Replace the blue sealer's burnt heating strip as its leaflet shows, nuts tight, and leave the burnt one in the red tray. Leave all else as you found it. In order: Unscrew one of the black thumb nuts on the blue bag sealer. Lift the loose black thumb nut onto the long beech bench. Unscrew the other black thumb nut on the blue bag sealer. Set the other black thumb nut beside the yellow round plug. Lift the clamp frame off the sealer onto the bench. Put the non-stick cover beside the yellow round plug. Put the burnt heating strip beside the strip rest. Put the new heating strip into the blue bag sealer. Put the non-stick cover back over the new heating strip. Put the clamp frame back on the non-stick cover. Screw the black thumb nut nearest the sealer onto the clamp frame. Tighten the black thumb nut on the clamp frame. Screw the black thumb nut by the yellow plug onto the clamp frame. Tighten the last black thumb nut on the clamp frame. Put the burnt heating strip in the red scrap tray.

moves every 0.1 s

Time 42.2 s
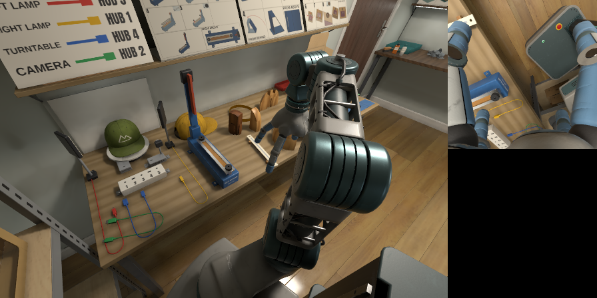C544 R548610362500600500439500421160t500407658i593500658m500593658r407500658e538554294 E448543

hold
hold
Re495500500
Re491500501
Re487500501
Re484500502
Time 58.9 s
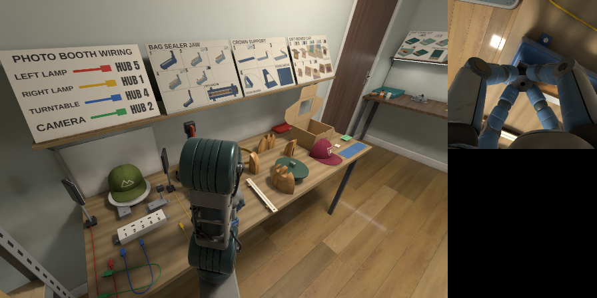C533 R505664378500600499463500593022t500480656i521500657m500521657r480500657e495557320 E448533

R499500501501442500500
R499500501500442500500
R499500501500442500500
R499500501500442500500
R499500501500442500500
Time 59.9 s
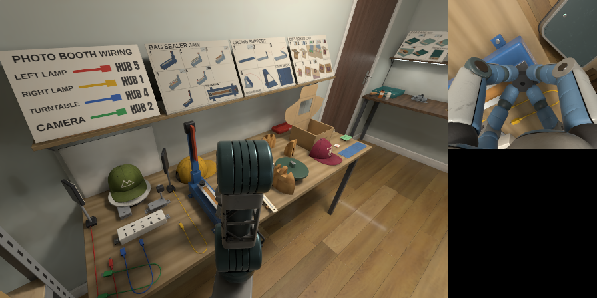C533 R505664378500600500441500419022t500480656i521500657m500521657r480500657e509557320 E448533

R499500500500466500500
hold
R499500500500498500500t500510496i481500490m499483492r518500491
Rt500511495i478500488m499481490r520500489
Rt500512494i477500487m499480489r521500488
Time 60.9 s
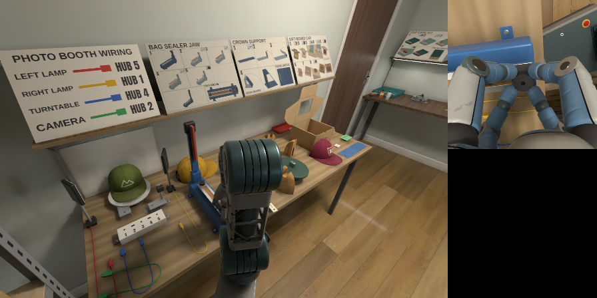C533 R505664378500600499466499406029t500476656i524500657m500525657r477500657e512557320 E448533

R500500500500535500500i503500500
R501500500500552500500i503500500r497500500
R499500500500558500500t500498501r497500501
R500500500500558500500m500501501
R500500500500557500500t500498501i501500500m500501501
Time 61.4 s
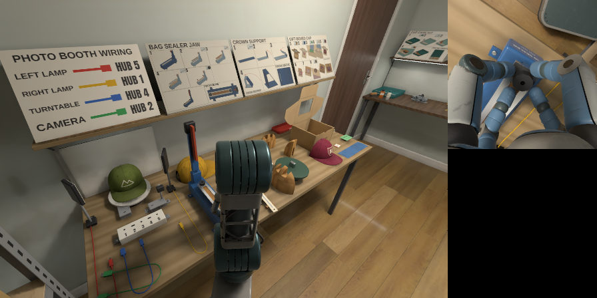C533 R505664378499600500404500473035t500473657i528500658m500527657r473500657e508557319 E448533

R500500500500557500500m500501501r499500500
R500500500499556500500r499500500
R500500500499555500500e483500502
R500500500500556500500
R499500500500557500500
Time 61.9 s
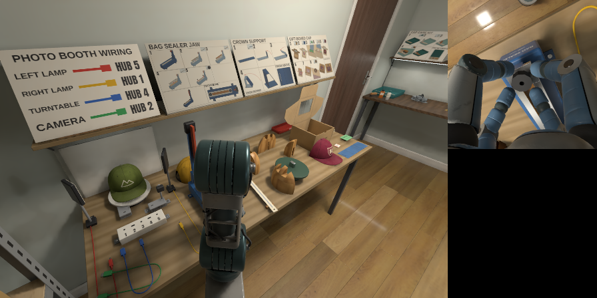C533 R505664378499600500427499569037t500472657i528500658m500528658r472500658e500557319 E448533

R500500500500557500500
R500500501499557500500
R500500500499558500500
R500500500500558500500
R500500500500557500500
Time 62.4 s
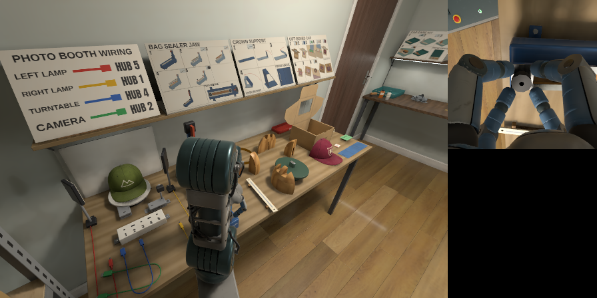C533 R505664378499600500524500597037t500472657i528500658m500528658r472500658e493557321 E448533

R500500500500557500500
R500500500499557500500
R500500499499557500500
R500499500500558500500
R500500500500558499500
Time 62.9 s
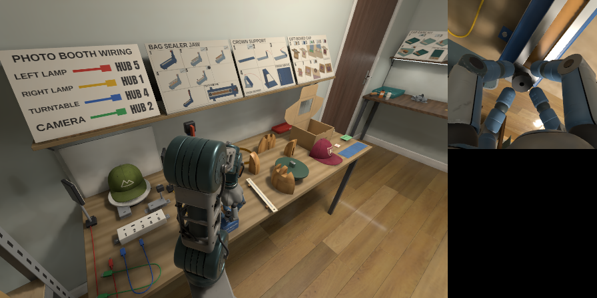C533 R505664378499600500597501526037t500472657i528500658m500528658r472500658e488558322 E448533

R500500500500557500500
R500500500500557500500
R500500499500558500500
R499500500500557500500
R500499500500557500500
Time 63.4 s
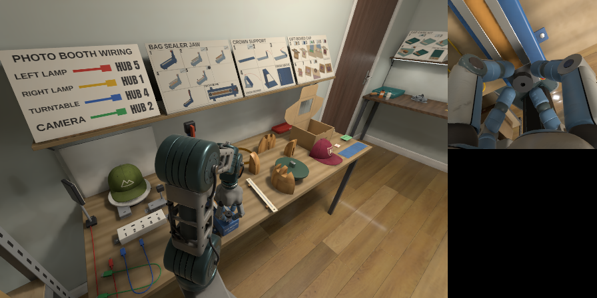C533 R505664378499600500571501429037t500472657i528500658m500528658r472500658e484558323 E448533

R500500500499558500500
R500500500499558500500
R500500500500547499500
R500500500500524499500
R500500500500507500500
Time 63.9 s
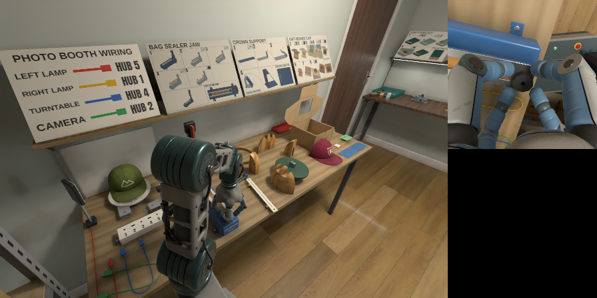C533 R505664378500600500503500400037t500472657i528500658m500528658r472500658e482558324 E448533

hold
hold
Rt500505500i495500500m500495500r505500500
hold
Rt500505500i495500500m500495500r505500500
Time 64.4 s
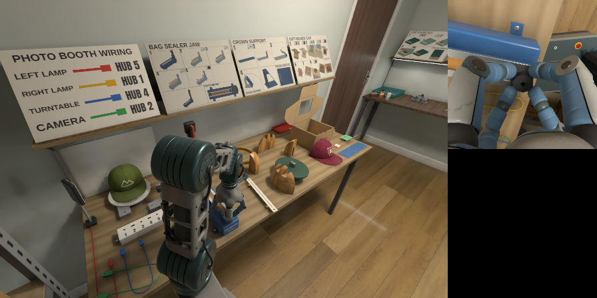C533 R505664378499600500503500400029t500476657i524500658m500524658r476500658e482558323 E448533

R500500500500496500500t500505500i495500500m500494500r505500500
R500500500500476500500t500505500i495500500m500494500r505500500
R500500500500455500500t500501500i499500500m500499500r505500500
R500500500500445500500t500504498i494500497m500493497r506500497
R500500500501443500500t500509495i485500493m500484492r514500493
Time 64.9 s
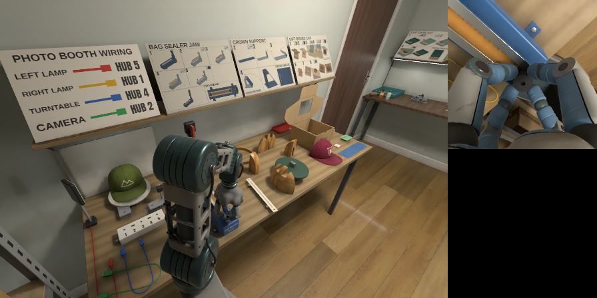C533 R505664378500600500563500422024t500479658i522500658m500522658r479500658e483558323 E448533

R500500500501442500500t500515492i477500488m500476487r521500488
R500500500500442500500t500515492i477500487m500476486r522500487
R500500501500442500500i478500488m500476487e510499499
R500499501500442500500m500477487
R500499501500442501500
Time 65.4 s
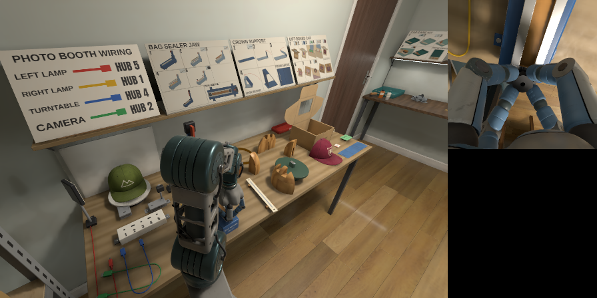C533 R504664378500600500599500517022t500480657i521500657m500521658r480500657e486558322 E448533

R500499501500443500500
R500499501500442500500
R500499501500442500500
R500499501500442501500
R500499501500443501500
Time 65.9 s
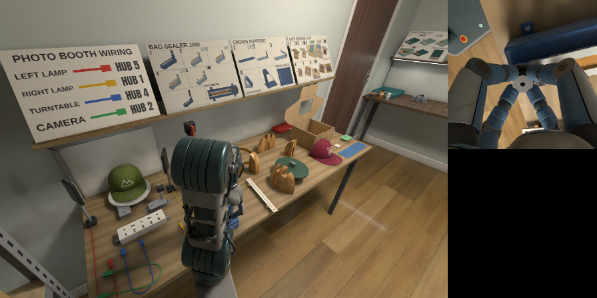C533 R505664378500600500534500594022t500480657i521500657m500521657r480500657e491557321 E448533

R500499501500443500500
R499499501501442500500
R499499501501442500500
R499499501500442500500
R499499501500442500500
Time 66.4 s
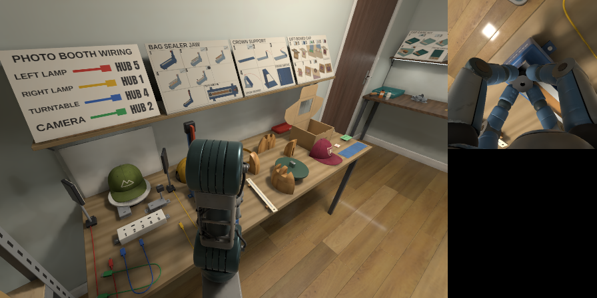C533 R505664378500600500435500576022t500480657i521500657m500521657r480500657e497557320 E448533

R499499501500442500500
R499499501500442500500
R499499501500442500500
R499499500500443501500
R499499500501443501500
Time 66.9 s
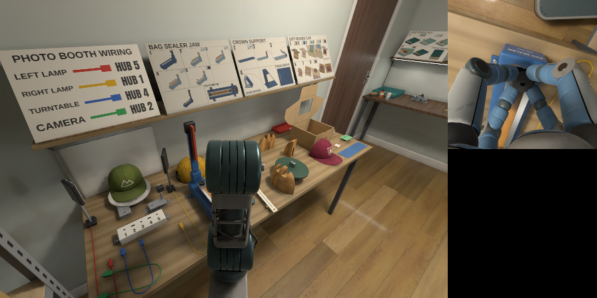C533 R505664378499600499402499480022t500480657i521500657m500521657r480500657e504558319 E448533

R499499500501442500500
R499499500501442500500
R499499500500442500500
R499499500500446500500
R499499500500466500500
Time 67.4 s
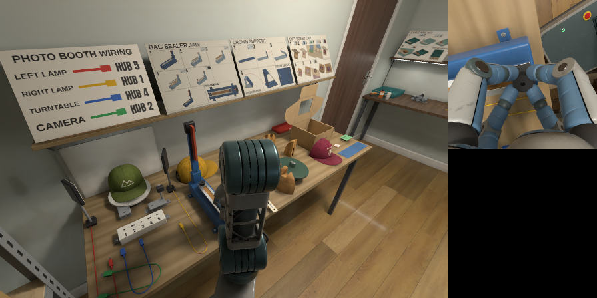C533 R505664378500600500464500407022t500480657i521500657m500521657r480500657e511557320 E448533

hold
hold
hold
Rt500507497i489500495m500488495r511500495
Rt500499500i501500500m500499500r501500500e506500499
R500499500500500500500t500498500i502500500m500502500r498500500
